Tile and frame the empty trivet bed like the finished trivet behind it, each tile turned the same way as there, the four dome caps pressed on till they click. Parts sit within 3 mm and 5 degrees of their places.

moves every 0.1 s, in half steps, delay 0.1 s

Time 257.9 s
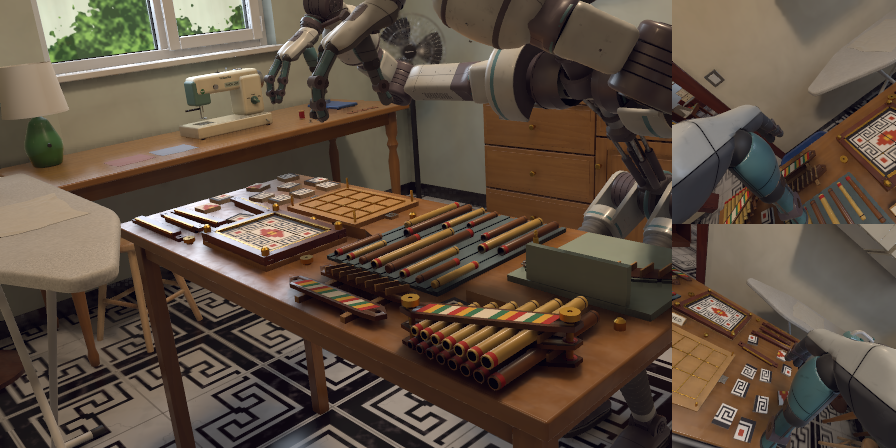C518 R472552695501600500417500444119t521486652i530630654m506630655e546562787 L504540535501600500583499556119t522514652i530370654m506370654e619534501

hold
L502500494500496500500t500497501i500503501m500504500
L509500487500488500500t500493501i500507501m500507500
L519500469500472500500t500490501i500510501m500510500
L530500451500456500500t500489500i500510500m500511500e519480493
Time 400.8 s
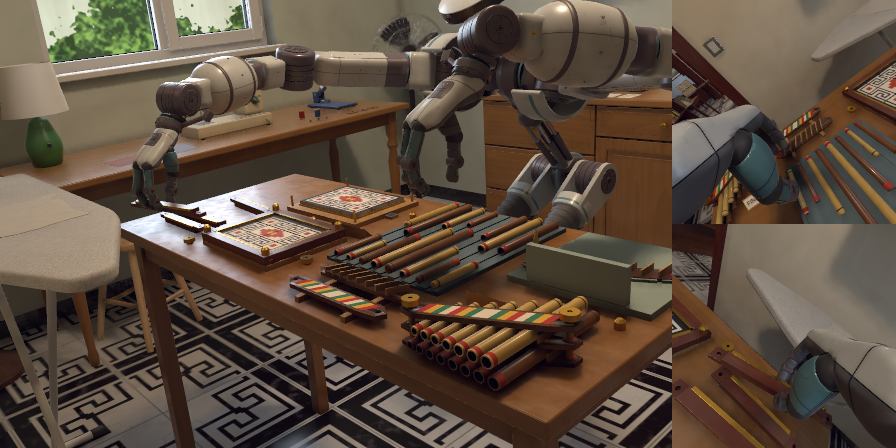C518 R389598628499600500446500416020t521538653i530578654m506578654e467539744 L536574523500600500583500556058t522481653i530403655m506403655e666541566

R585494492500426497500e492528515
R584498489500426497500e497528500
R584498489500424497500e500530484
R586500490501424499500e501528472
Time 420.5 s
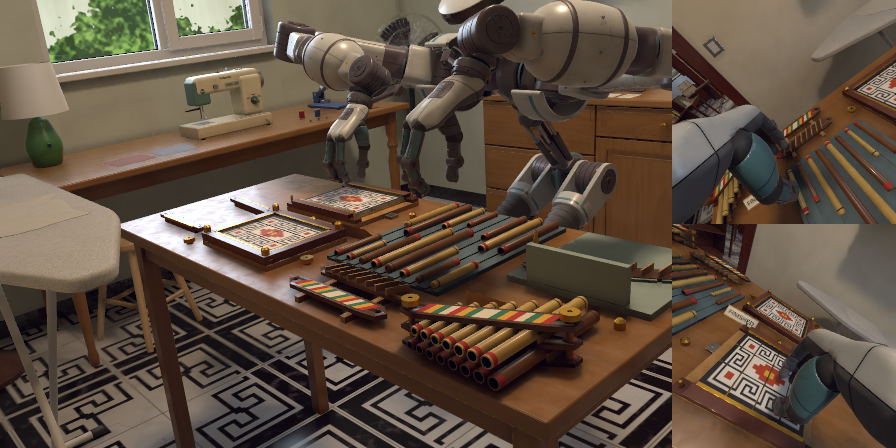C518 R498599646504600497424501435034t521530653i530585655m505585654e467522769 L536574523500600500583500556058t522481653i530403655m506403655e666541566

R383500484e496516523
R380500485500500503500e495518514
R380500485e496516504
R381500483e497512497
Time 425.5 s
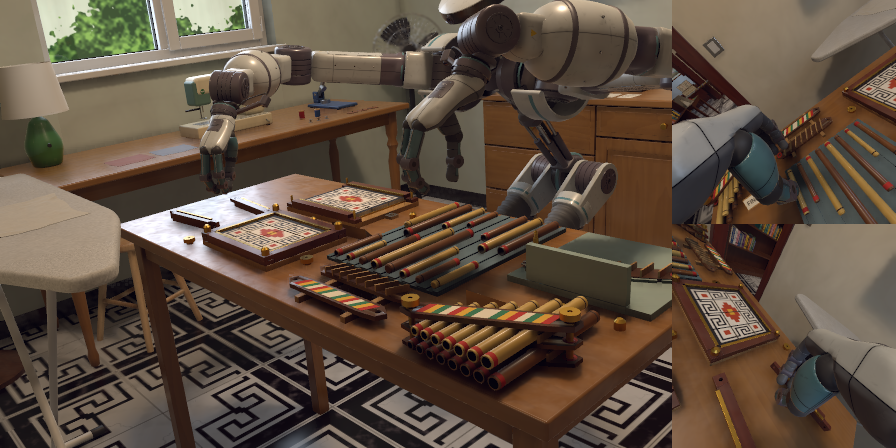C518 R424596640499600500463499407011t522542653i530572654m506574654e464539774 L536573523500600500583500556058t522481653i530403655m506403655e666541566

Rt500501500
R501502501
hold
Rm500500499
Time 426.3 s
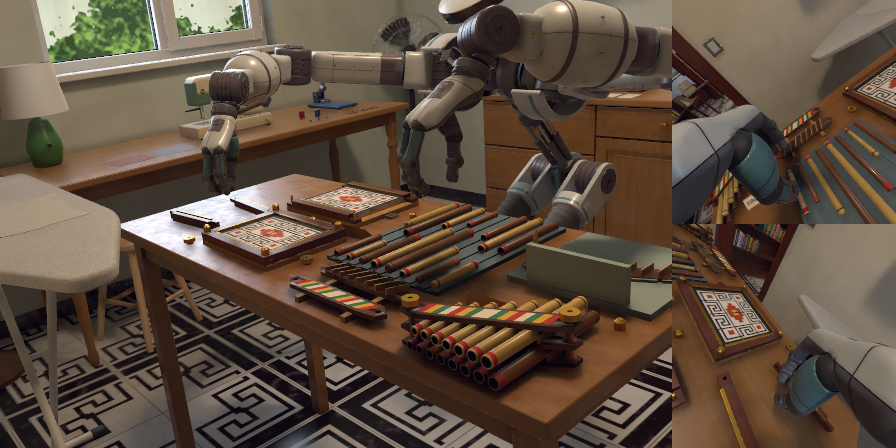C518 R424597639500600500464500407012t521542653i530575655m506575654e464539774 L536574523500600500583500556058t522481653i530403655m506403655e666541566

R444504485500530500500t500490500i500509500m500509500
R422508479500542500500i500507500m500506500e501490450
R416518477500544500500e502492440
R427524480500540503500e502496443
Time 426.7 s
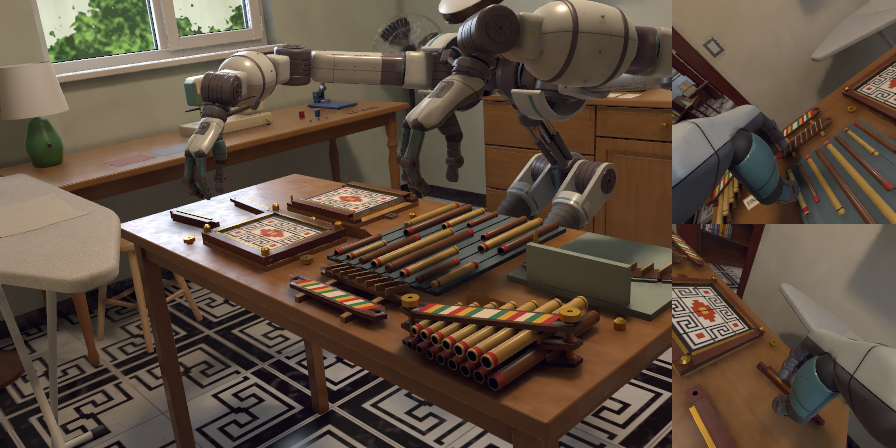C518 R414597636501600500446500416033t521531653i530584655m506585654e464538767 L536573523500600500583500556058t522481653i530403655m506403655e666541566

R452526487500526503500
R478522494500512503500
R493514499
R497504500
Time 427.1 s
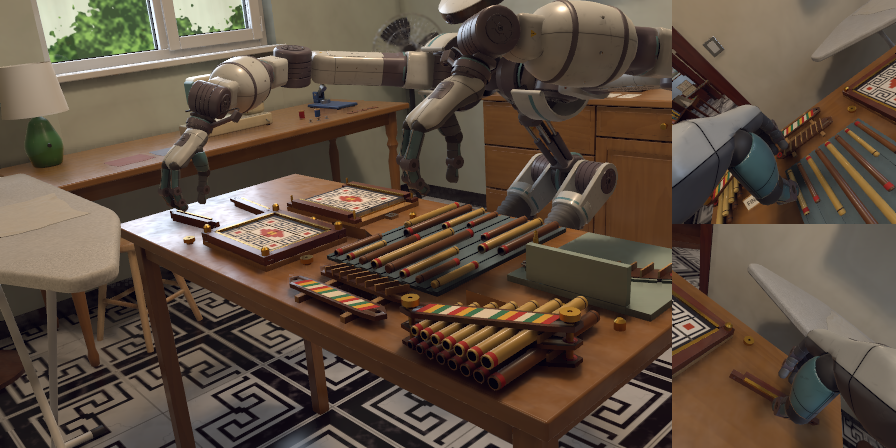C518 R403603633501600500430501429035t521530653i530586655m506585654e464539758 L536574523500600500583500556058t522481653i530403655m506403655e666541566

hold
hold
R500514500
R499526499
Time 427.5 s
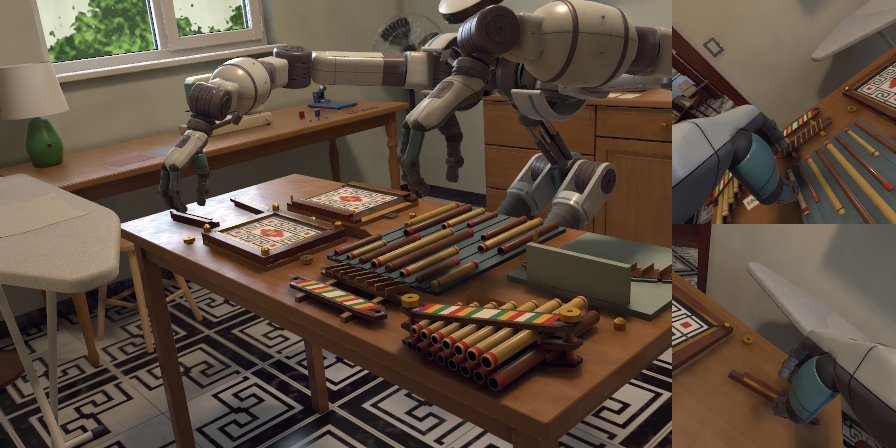C518 R403603633500600500430500429035t521530653i530586655m506585654e464539758 L536574523500600500583500556058t522481653i530403655m506403655e666541566

R499536499
R499534499
R497526497
R497516497
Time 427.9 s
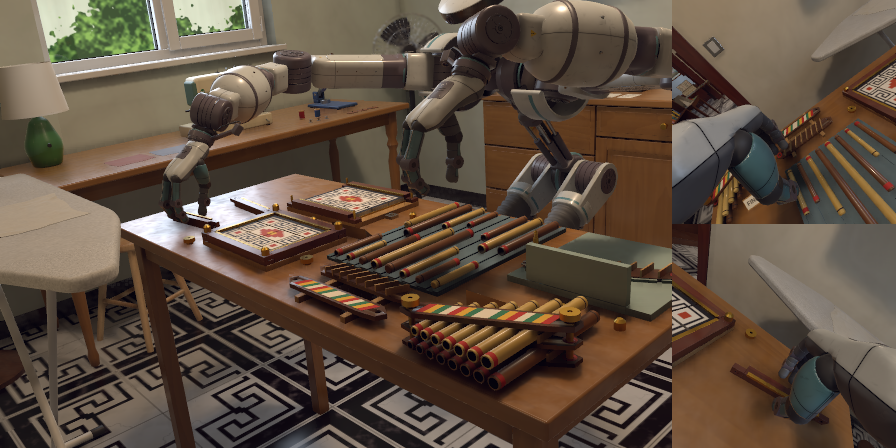C518 R402610633500600500430500429035t521530653i530586655m506585654e464542758 L536574523500600500583500556058t522481653i530403655m506403655e666541566

R495506493e502498494
R493500493
R491492492
R492488491
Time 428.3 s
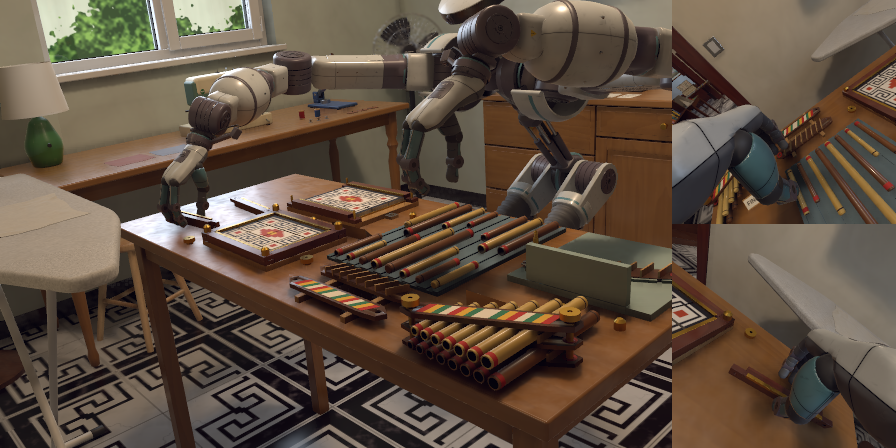C518 R401611631500600500430500429035t521530653i530586655m506585654e464543756 L536574523500600500583500556058t522481653i530403655m506403655e666541566

R491486489
R489486488
R487490488
R487492488
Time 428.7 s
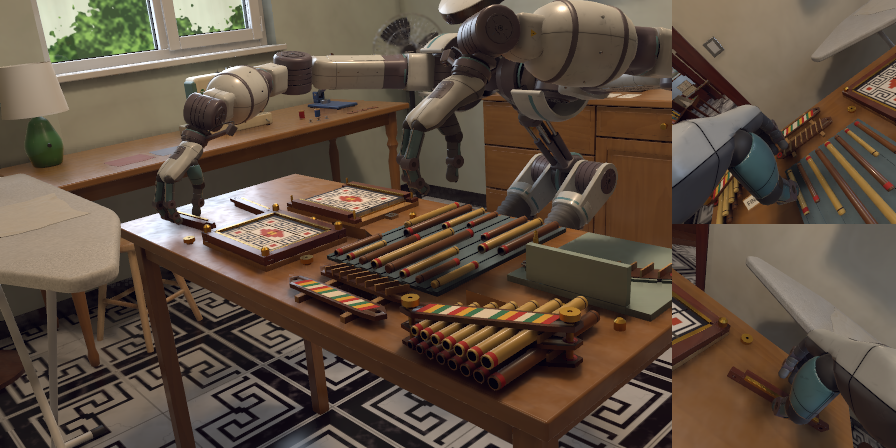C518 R399608629500600500430500429035t521530653i530586655m506585654e464543753 L536574523500600500583500556058t522481653i530403655m506403655e666541566

R486496485
R486496485
R488498489
R491498492
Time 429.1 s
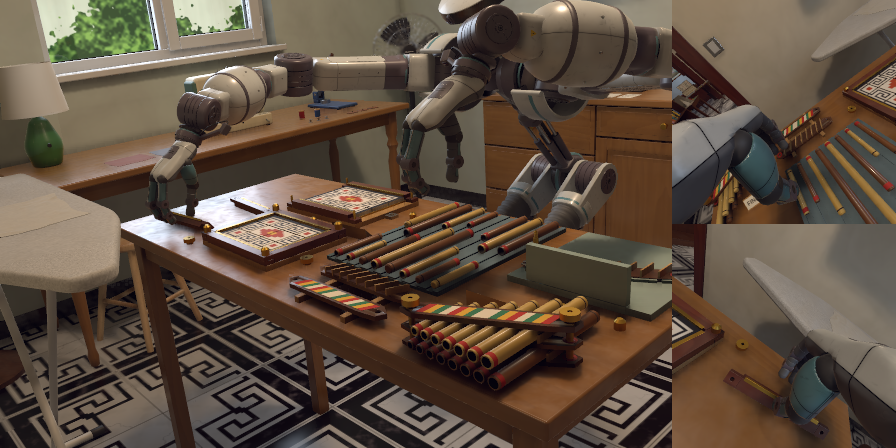C518 R396607626500600500430500429035t521530653i530586655m506585654e465544748 L536574523500600500583500556058t522481653i530403655m506403655e666541566

R497496497
R504490504
R514486515e497484521
R520488520e496482529
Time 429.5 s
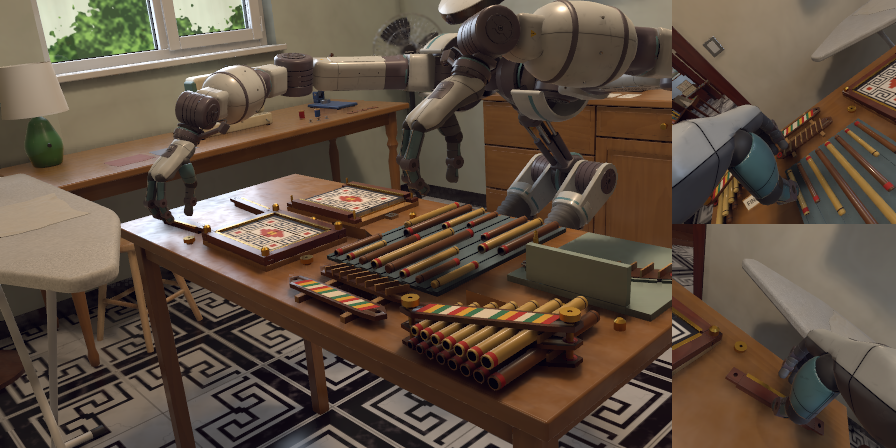C518 R396606626500600500430500429035t521530653i530586655m506585654e465544748 L536574523500600500583500556058t522481653i530403655m506403655e666541566

R515492516e499486526
R508500509
R504500501
hold
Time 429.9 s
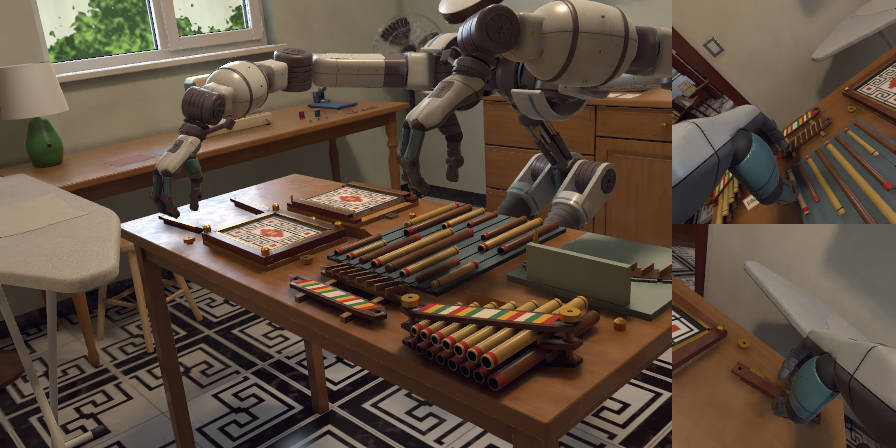C518 R399605629500600500430500429035t521530653i530586655m506585654e465541753 L536574523500600500583500556058t522481653i530403655m506403655e666541566

hold
hold
R497502497500502500500
R495506493500504500500
R495512490500504500500
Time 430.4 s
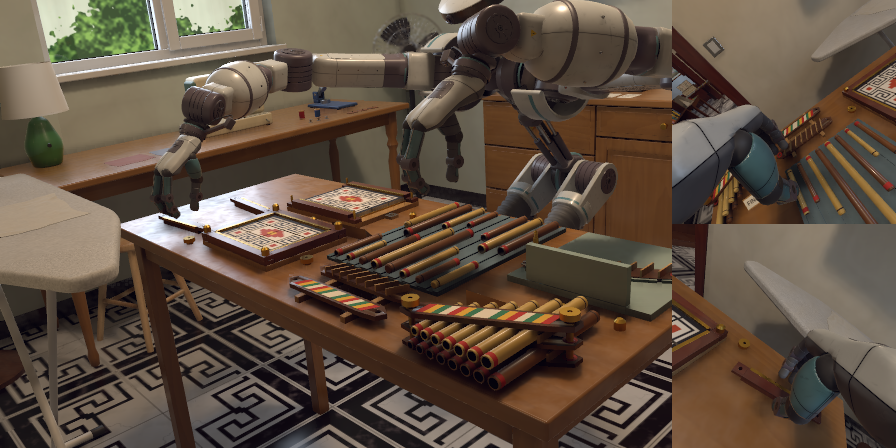C518 R399605629500600500430500429035t521530653i530586655m506585654e465541752 L536574523500600500583500556058t522481653i530403655m506403655e666541566

R497516492
R498522496
R500526500
R499522501
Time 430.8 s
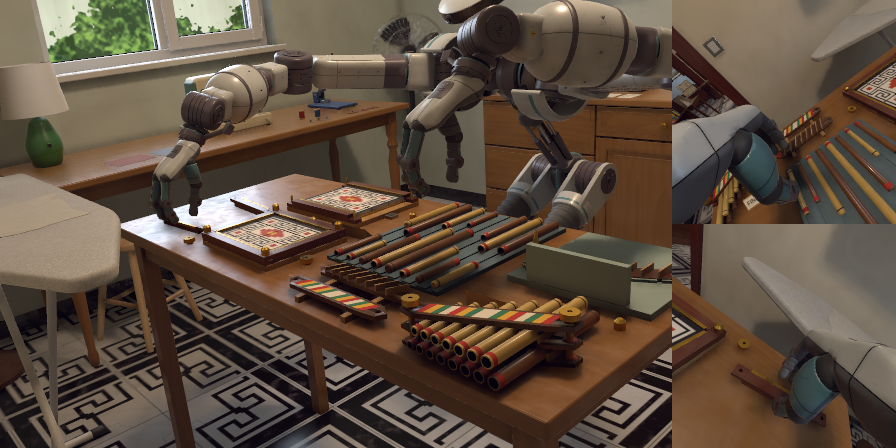C518 R398608627500600500428500430035t521530653i530586655m506585654e465542750 L536574523500600500583500556058t522481653i530403655m506403655e666541566

R500514500
R500506500
hold
hold
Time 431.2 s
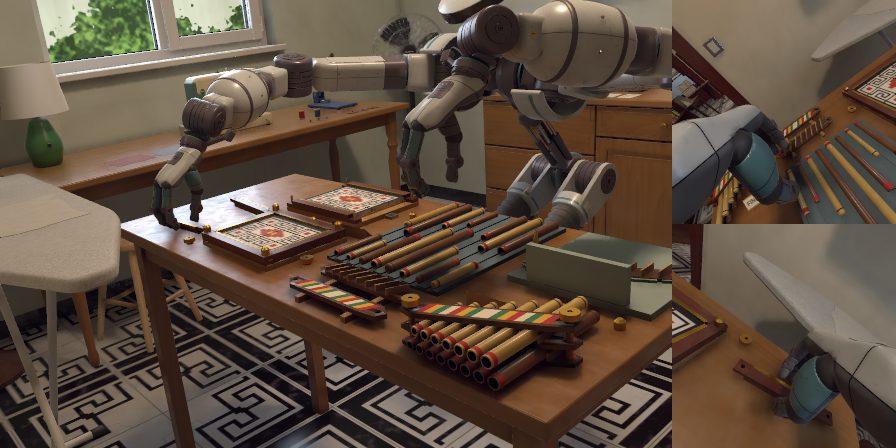C518 R398611628500600500428500430035t521530653i530586655m506585654e465544750 L536574523500600500583500556058t522481653i530403655m506403655e666541566

hold
Rt500504500i500496500m500497500
Rt500508500i500492500m500493500
Rt500511500m500490500
Rt500504500i500494500m500495500
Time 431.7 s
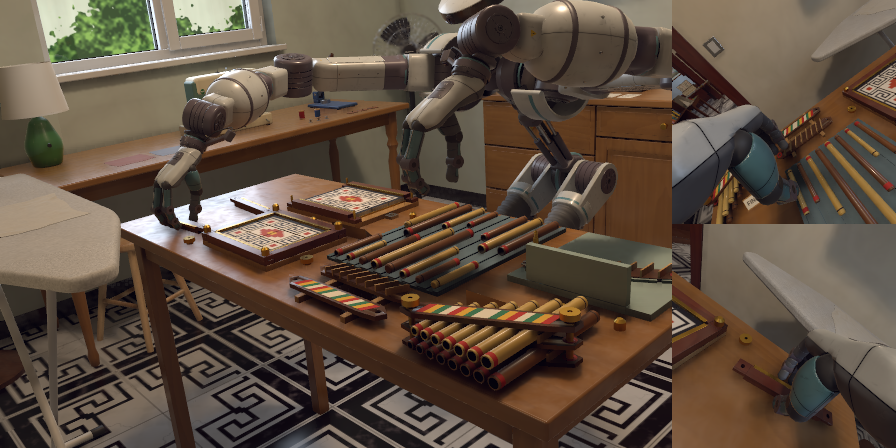C518 R398611628500600500428500430025t521535653i530580655m506581654e465544750 L536574523500600500583500556058t522481653i530403655m506403655e666541566

Rt500499500i500498500m500500499
Rt500505498i500495498m500499499
Rt501511497i500493498m500498499
Rt501515496i500491497m500496499
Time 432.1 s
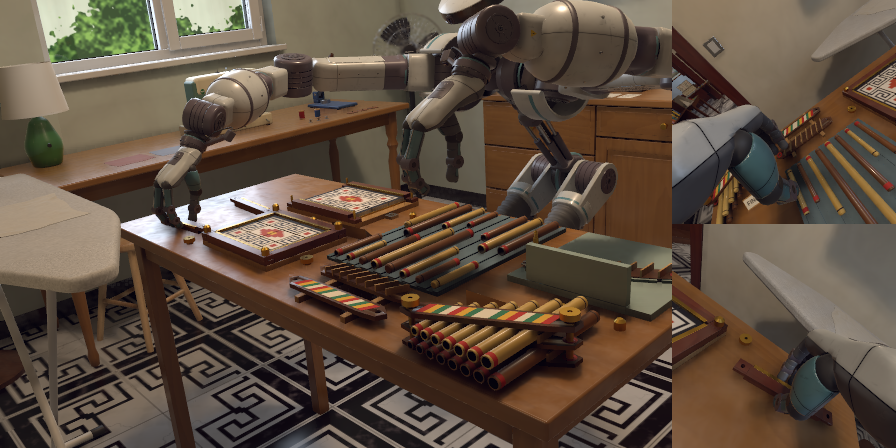C518 R398611628500600500428500430021t521536653i530578655m506579654e465544750 L536574523500600500583500556058t522481653i530403655m506403655e666541566

R500498500
R500488500m500495498
R504474501
R517452505500492500500e501474517
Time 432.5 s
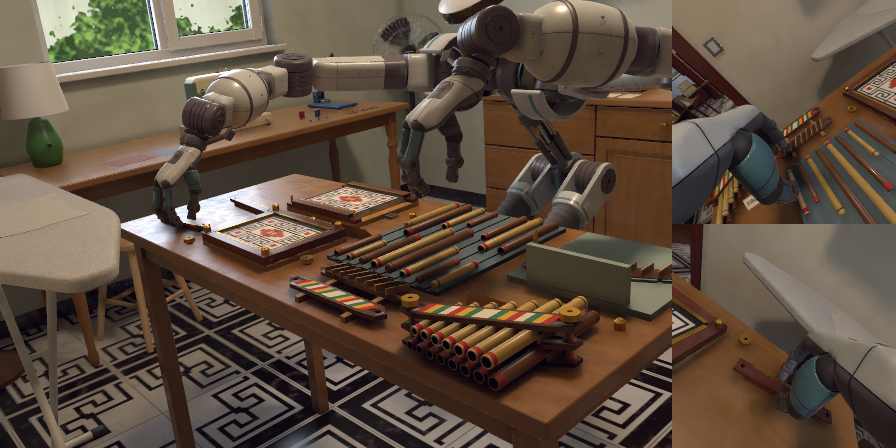C518 R398609628500600500428500430020t521537653i530577655m505578654e465543751 L536574523500600500583500556058t522481653i530403655m506403655e666541566

R535436512500482500500e501468538
R565440523500466500500e496474558
R591458533500454500500e495490578
R606478537500446497500e497504585
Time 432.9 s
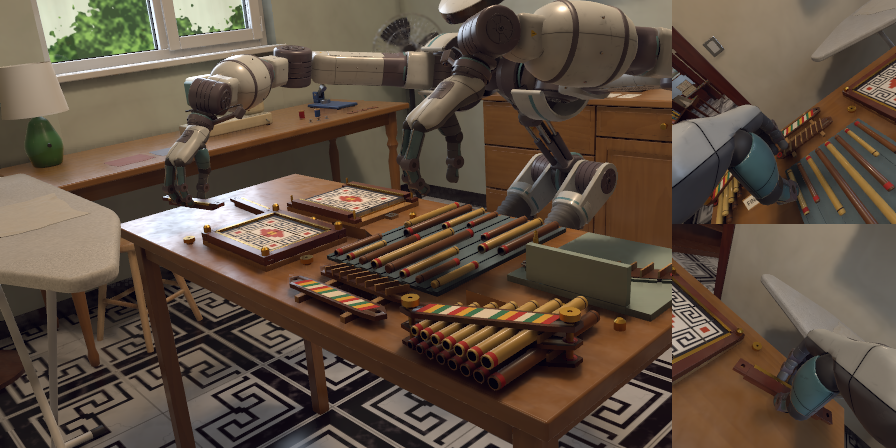C518 R408598631499600500442499419020t521537653i530577655m505578654e464538758 L536574523500600500583500556058t522481653i530403655m506403655e666541566

R610492539500444497500e498514578
R612500540501442499500e498522568
R613502538503442497500e501522559
R613502538501442496500e502524552
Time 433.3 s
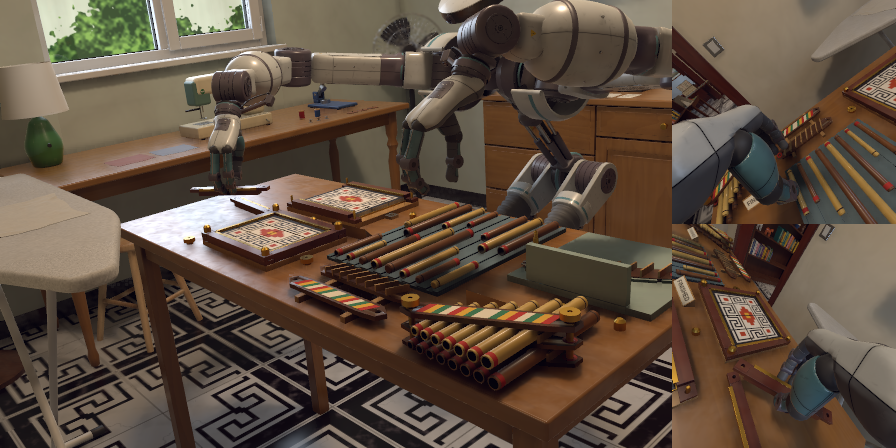C518 R431596640498600500479499402020t521537653i530577655m505578654e463540775 L536574523500600500583500556058t522481653i530403655m506403655e666541566

R613502538501442496500e501526541
R612502540501442496500e502524537
R613504538503440497500e502524528
R613500538503440497500e501520520
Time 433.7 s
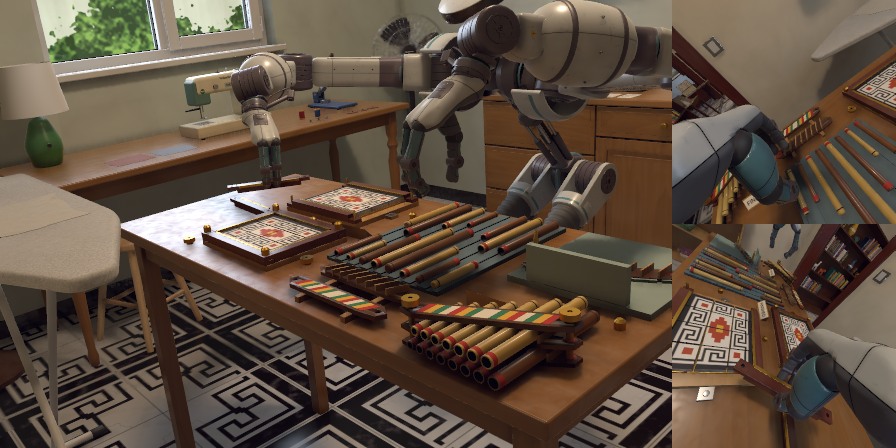C518 R455597649499600499521500402020t521537653i530577655m505578654e464545785 L536574523500600500583500556058t522481653i530403655m506403655e666541566

R611506537503442497500e501520514
R598508534503450497500e501516508
R584512529503458497500e499518501
R558516519501470496500e499514499
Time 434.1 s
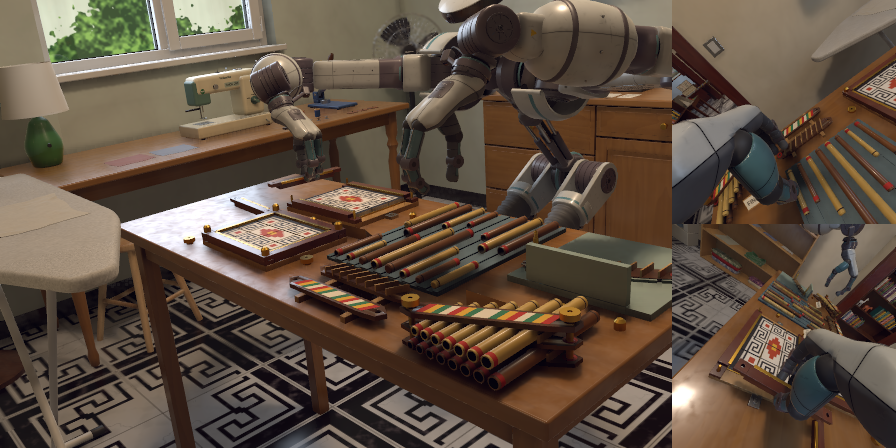C518 R477597657499600499557500418020t521537653i530577655m505578654e464548788 L536573523500600500583500556058t522481653i530403655m506403655e666541566

R532516509501482496500e498512496
R513510503
hold
hold
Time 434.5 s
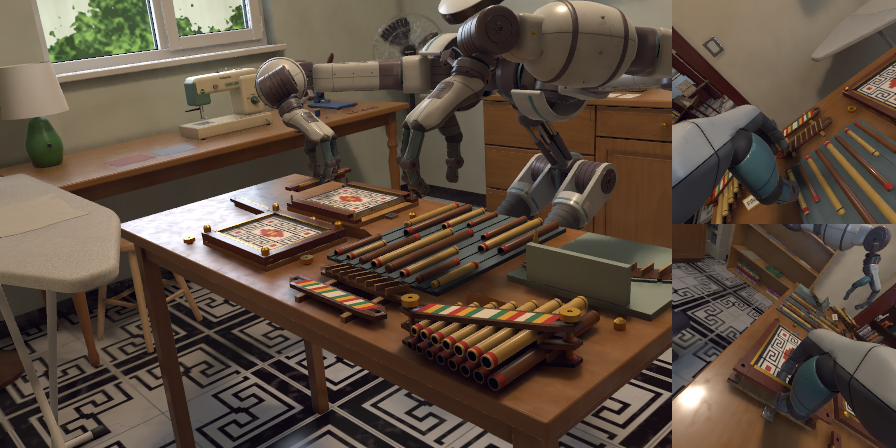C518 R483600659500600500566500424020t521537653i530577655m505578654e464551788 L536574523500600500583500556058t522481653i530403655m506403655e666541566

hold
R499502501
R499504501500502500500
R499506501500504500500
R500508503
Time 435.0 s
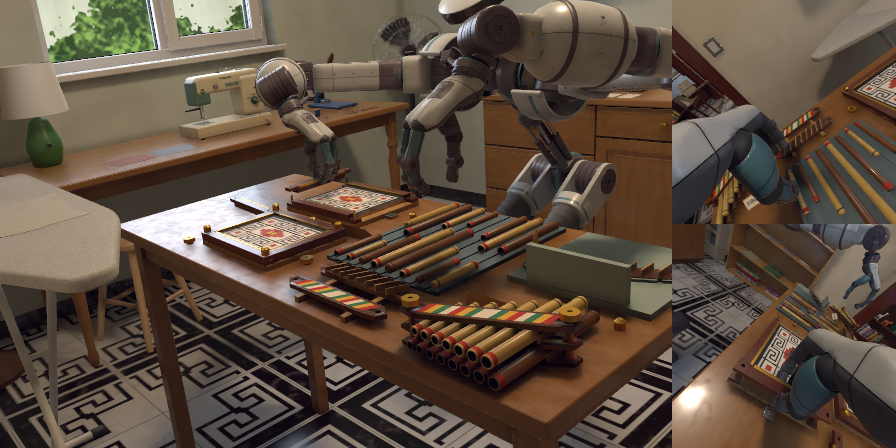C518 R483600659500600500565500424020t521537653i530577655m505578654e464551789 L536574523500600500583500556058t522481653i530403655m506403655e666541566

R500512503
R500514500t503513497
R500514500
R500510500
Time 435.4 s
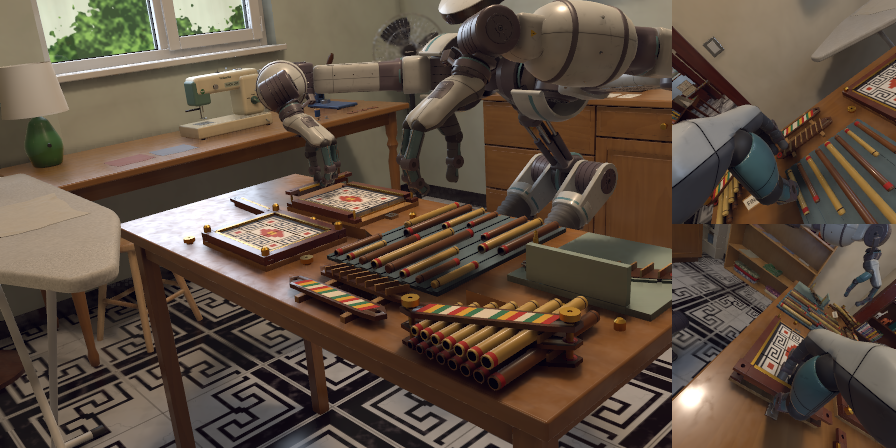C518 R483603659501600500564500423020t522537653i530577655m505578654e464552789 L536574523500600500583500556058t522481653i530403655m506403655e666541566

hold
hold
R500498500
R499494499
hold
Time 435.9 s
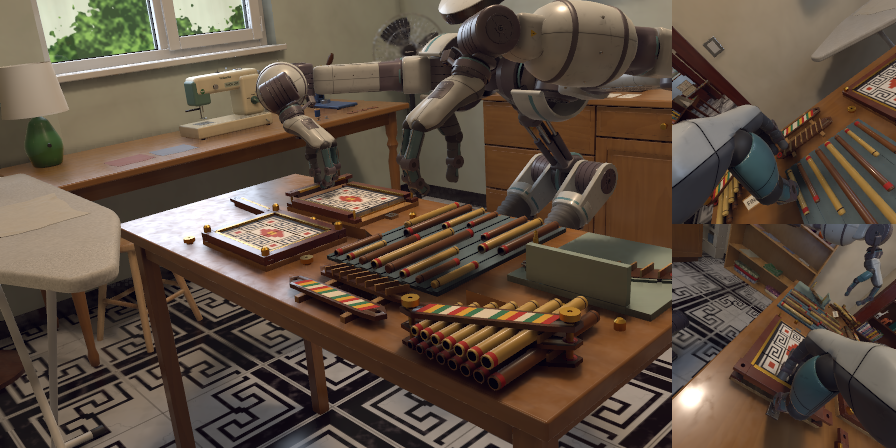C518 R483604660500600500564500423020t522537653i530577655m505578654e464553789 L536574523500600500583500556058t522481653i530403655m506403655e666541566

R500498497
hold
R500502497
R500504500t501513496
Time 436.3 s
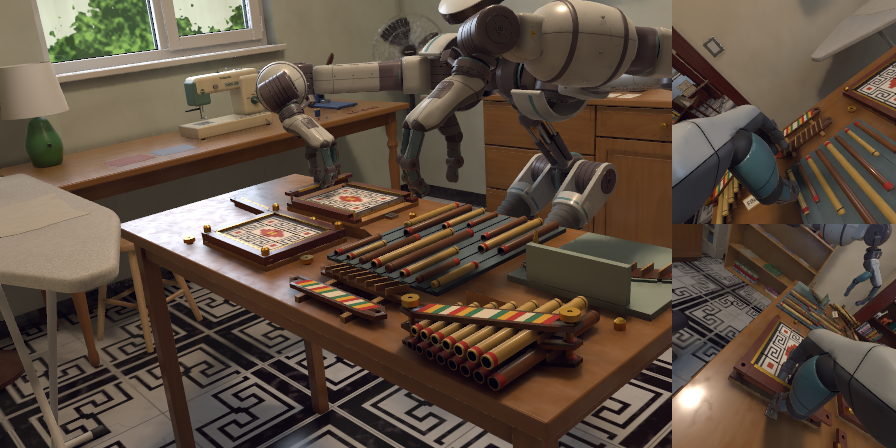C518 R483603659500600500564500423020t522537653i530577655m505578654e464553789 L536574523500600500583500556058t522481653i530403655m506403655e666541566

R500506500
hold
R500502500
hold
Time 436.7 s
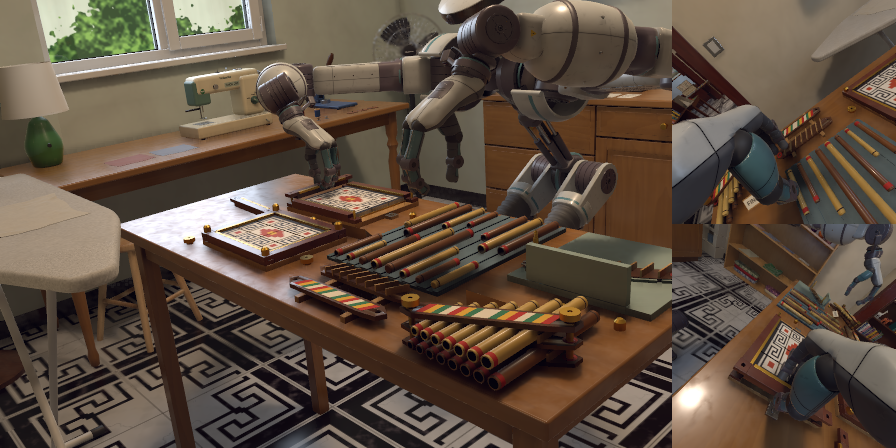C518 R483604659500600500564500423020t522537653i530577655m505578654e464553789 L536574523500600500583500556058t522481653i530403655m506403655e666541566

hold
R500500500505500497500
R499502499510498495500
R499504499508498497500
R499506499504500498500
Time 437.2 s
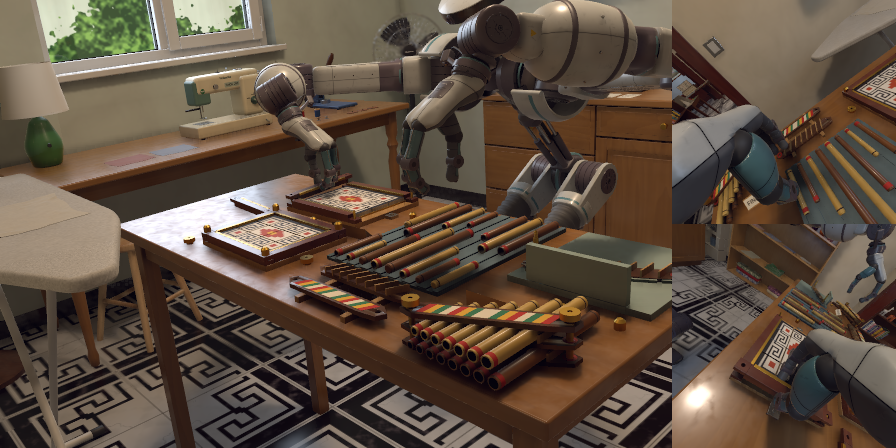C518 R483605659502600504565501424020t522537653i530577655m505578654e463553787 L536574523500600500583500556058t522481653i530403655m506403655e666541566

R500506500
R500506500
hold
R499502499
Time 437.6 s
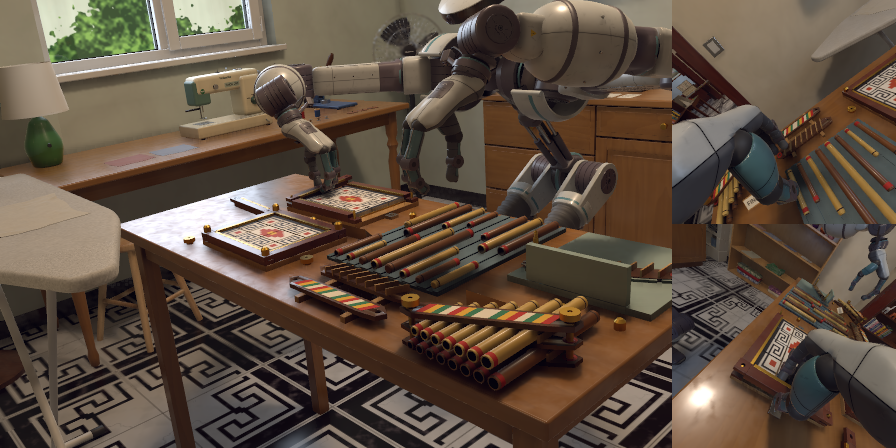C518 R482606659503600505565502424020t522537653i530577655m505578654e463553786 L536574523500600500583500556058t522481653i530403655m506403655e666541566

hold
hold
Rt500510498i499493498m501496499
R500502500503500500500t500503499i500498499m500499499
Rt500499500i500501500m500501500
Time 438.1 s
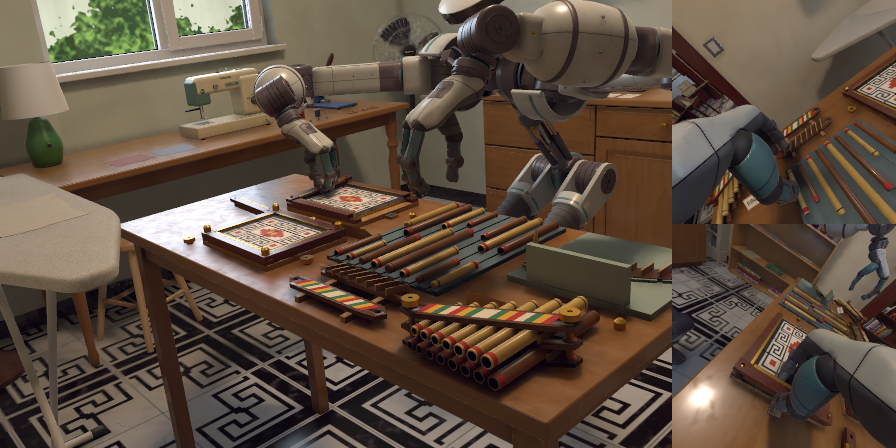C518 R482606659503600505565502424020t522537653i530577655m506578654e463554785 L536574523500600500583500556058t522481653i530403655m506403655e666541566

R500500500500500500500
Ri500501500m500501500
Rt500499500i500501500m500501500
Rt500497500i500503500m500503500
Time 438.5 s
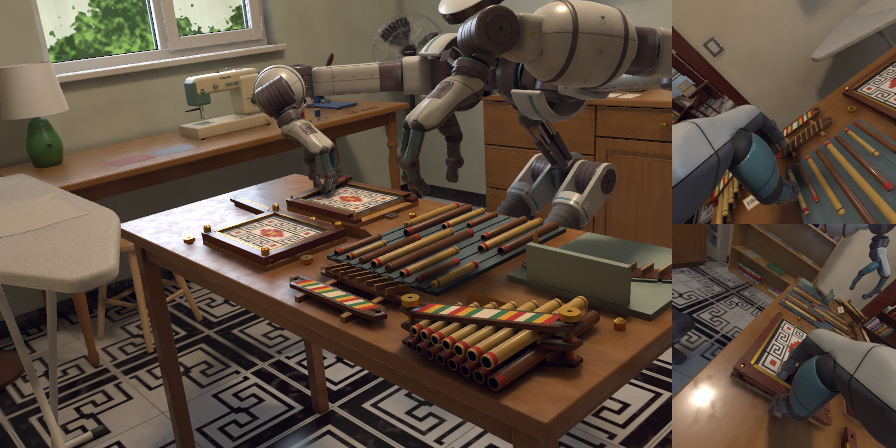C518 R482606659503600506565503424023t522536653i530579655m506580654e463553785 L536574523500600500583500556058t522481653i530403655m506403655e666541566

Ri500503500
Rt500498500i500503500
Rm500501500
R499498499t500499500i500502500m500502500
R496490499500504500500t500497500i500503500m500503500e500490500
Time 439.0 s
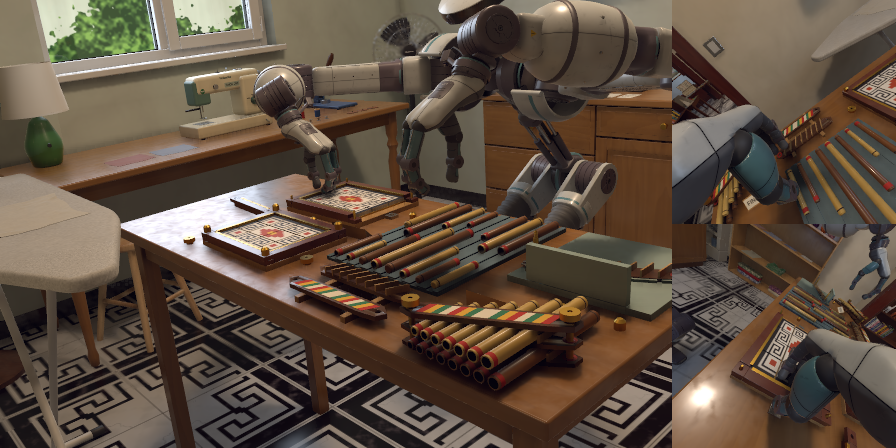C518 R482606659503600506565503424029t522533653i530583655m506582654e463553785 L536574523500600500583500556058t522481653i530403655m506403655e666541566

R489482498500512500500e502482507
R473482495499530501500e504480520
R454486491499548501500e506480529
R440494492499562501500e508476534
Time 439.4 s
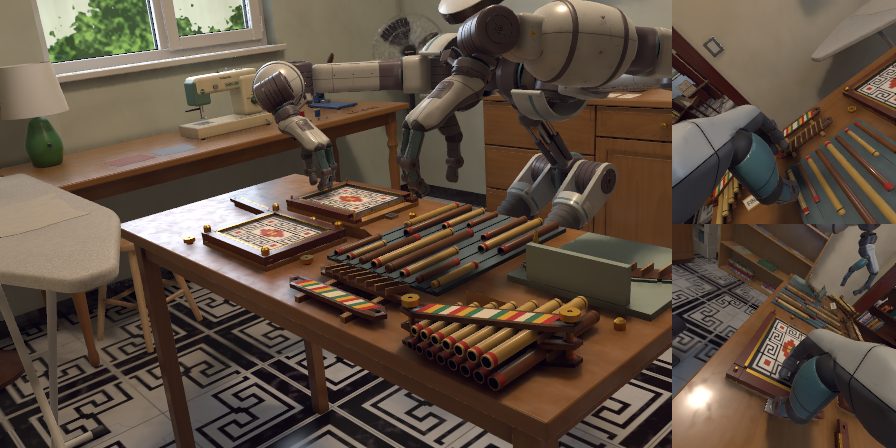C518 R479603658503600505556503417035t521530653i530586655m505585654e464550787 L536573523500600500583500556058t522481653i530403655m506403655e666541566

R430494489497572503500e508474534
R428498487496576504500e507472525
R428498487496576504500e507468517
R430496486496574504500e506462505
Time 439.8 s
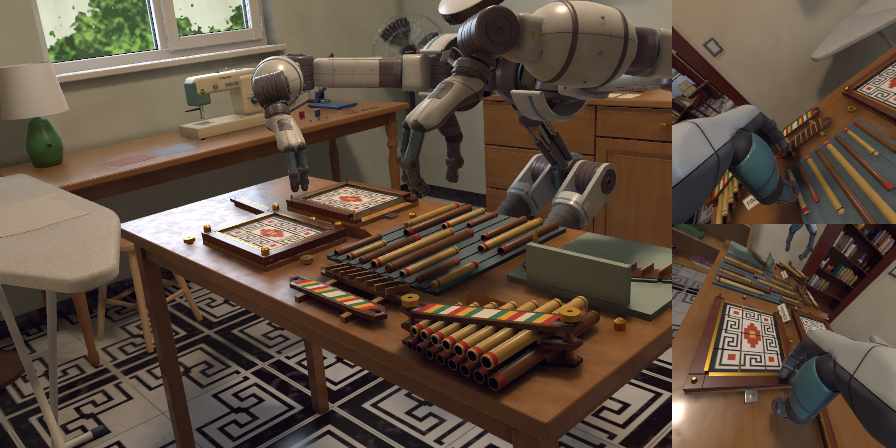C518 R466603656504600503510503401035t521530653i530586655m505585654e465545792 L536574523500600500583500556058t522481653i530403655m506403655e666541566

R430500486498574506500
R430502486498576506500
R430506486499576504500
R435504486500568506500e495484458
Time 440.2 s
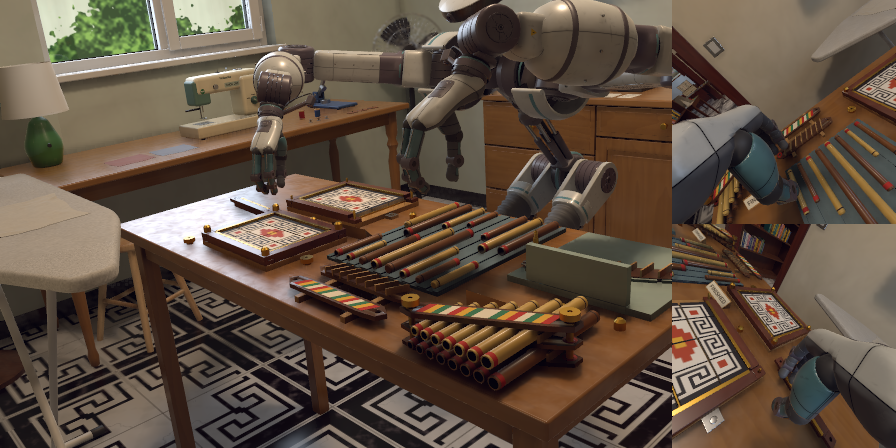C518 R449602652503600500450501413035t521530653i530586655m505585654e465539789 L536574523500600500583500556058t522481653i530403655m506403655e666540567

R444506488500560506500e496482454
R460508491502544504500
R476506494502526504500
R489510501500512503500
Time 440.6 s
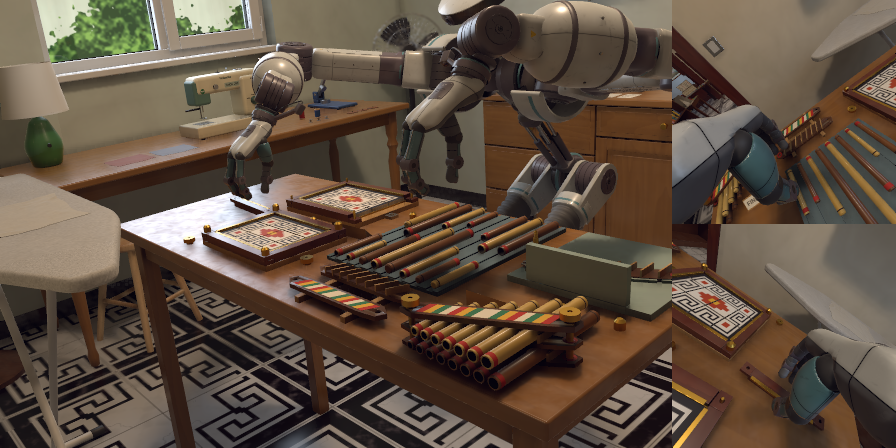C518 R439603649502600500423501436035t521530653i530586655m505585654e465536783 L535573523500600500583500556058t522481653i530403655m506403655e666541566

hold
hold
hold
R499508501501504501500
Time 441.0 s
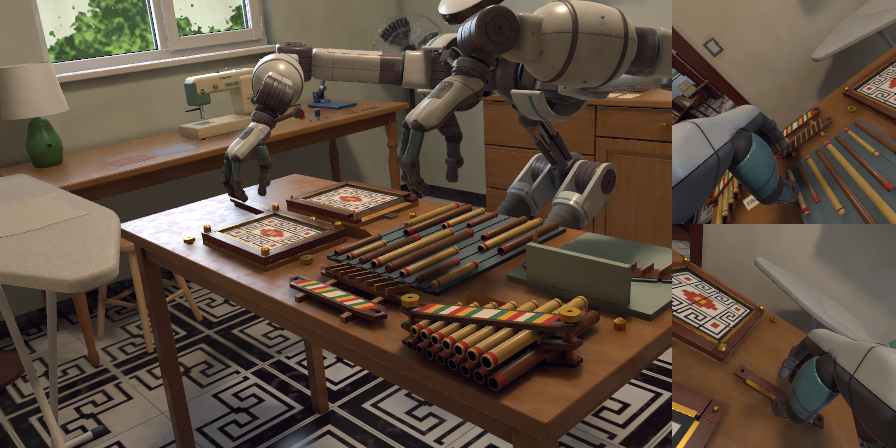C518 R438605649501600500420500440035t521530653i530586655m505585654e464537781 L536574523500600500583500556058t522481653i530403655m506403655e666541566

R497516503501508501500
R497526503500506500500
R497530503500504500500
R499526501
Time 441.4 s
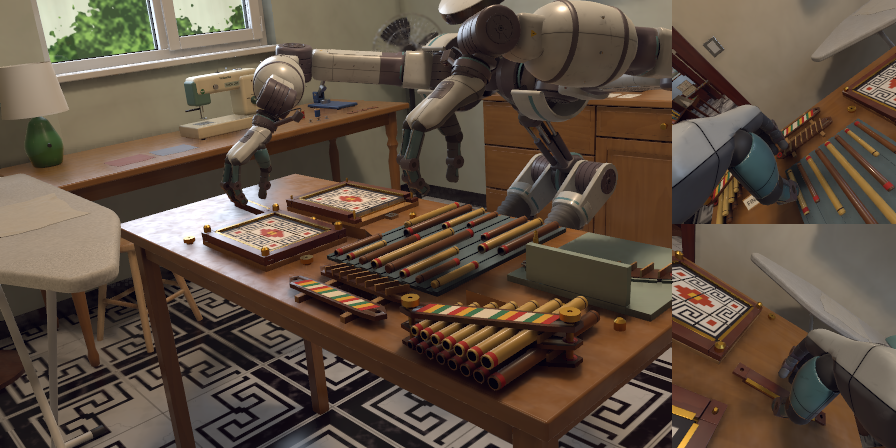C518 R438607650500600500418500443035t521530653i530586655m505585654e464538781 L536574523500600500583500556058t522481653i530403655m506403655e666541566

R500516500
R500506500
R500502500
hold
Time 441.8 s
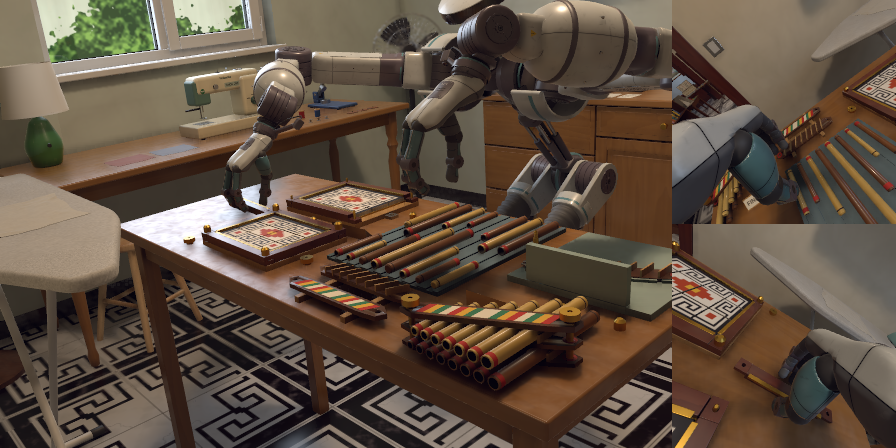C518 R437611650500600500417500444035t521530653i530586655m505585654e464540780 L536574523500600500583500556058t522481653i530403655m506403655e666541566

hold
Rt500503500i500496500m500497500
Rt500507500i500493500m500494500
Rt500510500i500490500m500491500
Rt500509500i500495500m500496500
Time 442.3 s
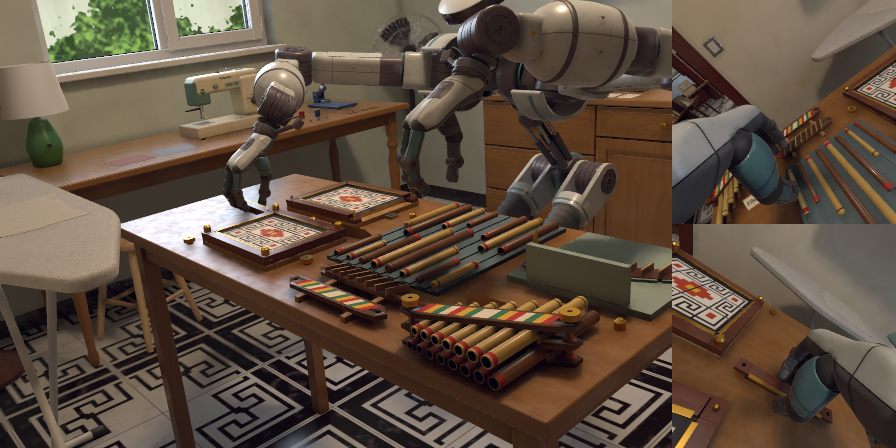C518 R437611650500600500417500444026t522534653i530581655m505581654e464540780 L536574523500600500583500556058t522481653i530403655m506403655e666541566

Rt500498500
Rt500503499i500497499
Rt501509497i500493498m501497499
Rt501514496i500491497m501496498
R500498500
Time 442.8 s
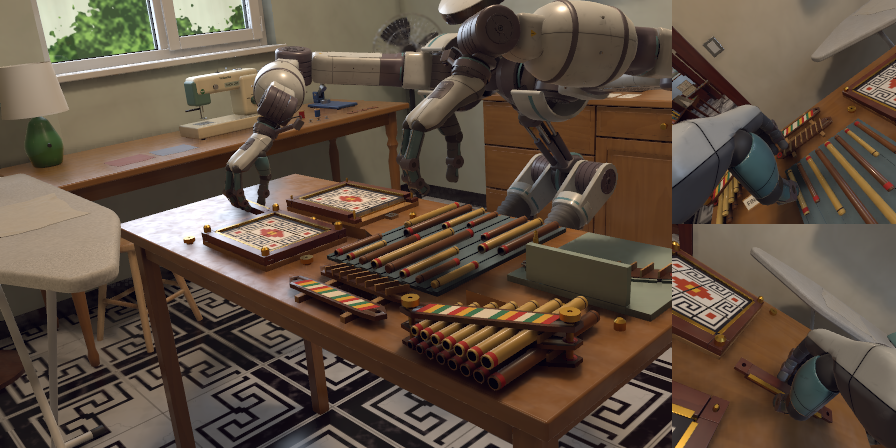C518 R437611650500600500417500444021t522536653i530578655m506579654e464540780 L536574523500600500583500556058t522481653i530403655m506403655e666541566

R500488500t501513497i499491498m500495499e501490501
R503474500500498500500e503482503
R517454493500490500500i499491497e504474504
R535440485500480500500
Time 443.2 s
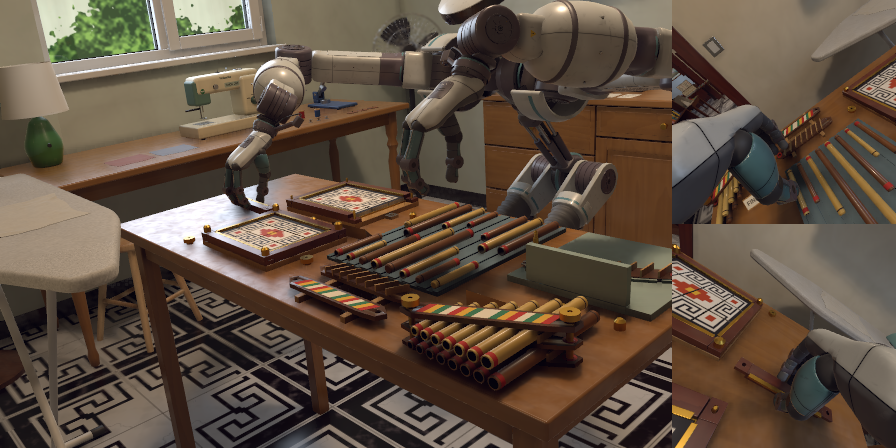C518 R437609650500600500418500443020t522537653i530577655m506578654e464538780 L536574523500600500583500556058t522481653i530403655m506403655e666541566

R562444472500464500500
R588458461500448500500e501486496
R602478454501440499500e499490489
R605490451501436499500e497502479
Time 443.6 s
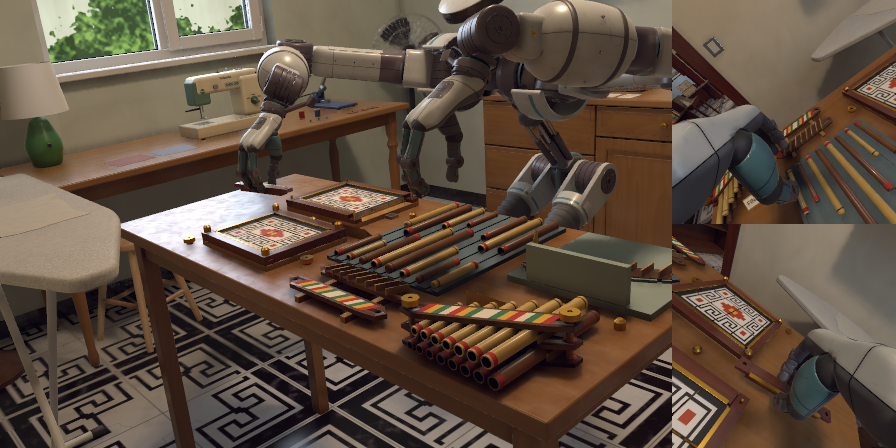C518 R453597644499600500439500421020t521537653i530577654m506578655e465534780 L536574523500600500583500556058t522481653i530403655m506403655e666541566

R606498450500436497500e495510472
R608502451499436499500e496508462
R608500451499436499500
R610500451500434497500
